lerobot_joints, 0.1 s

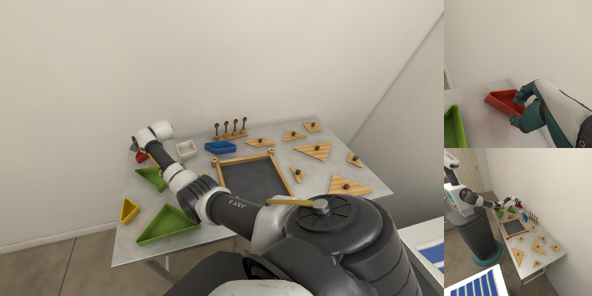R joints 45 -4 52 3 -48 -8, 711 -169 931, 20 3 -98, 97 14 20, 24, tips 15 27 124, 24 67 126, 6 66 125, -10 40 66, -21 39 60. Torso joints 427. Base. Head -40 46. Camera 56 -55 1530, 53 -45 -72, -64 -77 0
{"j1.pos": 44.8, "j2.pos": -4.2, "j3.pos": 51.6, "j4.pos": 2.5, "j5.pos": -47.9, "j6.pos": -7.5, "grip.pos": 25, "thumb_x.pos": 15.1, "thumb_y.pos": 27.5, "thumb_z.pos": 124.4, "index_x.pos": 23.7, "index_y.pos": 66.5, "index_z.pos": 125.9, "middle_x.pos": 6.2, "middle_y.pos": 66.3, "middle_z.pos": 125.3, "ring_x.pos": -9.7, "ring_y.pos": 40.2, "ring_z.pos": 66.0, "little_x.pos": -21.4, "little_y.pos": 39.4, "little_z.pos": 59.9, "t1.pos": 426.6, "forward.pos": 0.0, "left.pos": 0.0, "turn_left.pos": 0.0, "pan.pos": -40.0, "tilt.pos": 46.0}

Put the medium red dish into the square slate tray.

{"j1.pos": 47.7, "j2.pos": -4.5, "j3.pos": 46.0, "j4.pos": 2.7, "j5.pos": -44.9, "j6.pos": -8.2, "grip.pos": 25, "thumb_x.pos": 15.1, "thumb_y.pos": 27.2, "thumb_z.pos": 124.4, "index_x.pos": 23.9, "index_y.pos": 67.0, "index_z.pos": 125.4, "middle_x.pos": 6.0, "middle_y.pos": 66.0, "middle_z.pos": 125.5, "ring_x.pos": -9.8, "ring_y.pos": 40.2, "ring_z.pos": 65.4, "little_x.pos": -21.5, "little_y.pos": 39.6, "little_z.pos": 59.9, "t1.pos": 426.6, "forward.pos": 0.0, "left.pos": -0.1, "turn_left.pos": 0.0, "pan.pos": -40.0, "tilt.pos": 46.0}
